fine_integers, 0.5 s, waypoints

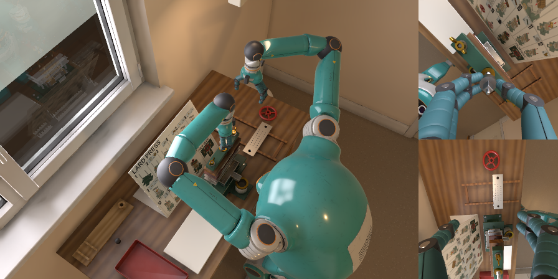R 407 -311 338, -1 -1 -100, -100 0 1, 102, tips 0 -61 145, 12 59 147, -12 59 146. L 382 -66 312, 0 -1 -100, 73 -68 0, 20, tips 0 20 145, 12 -17 146, -12 -17 146. Base. Camera -7 602 1511, 31 -45 -84, -84 -55 -1
40707,-31084,33796,22128,-22127,41,10234,0,-6065,14546,1151,5867,14653,-1151,5891,14648,38159,-6620,31204,28776,12496,-75,1987,0,2016,14513,1151,-1706,14603,-1152,-1655,14649,0,0,0

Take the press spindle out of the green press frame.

40708,-31050,33774,22135,-22126,42,10276,0,-6129,14537,1152,5953,14649,-1151,5980,14643,38181,-6481,31457,18576,25368,-12,501,0,-642,13268,1151,118,13850,-1151,400,13776,3,9,4
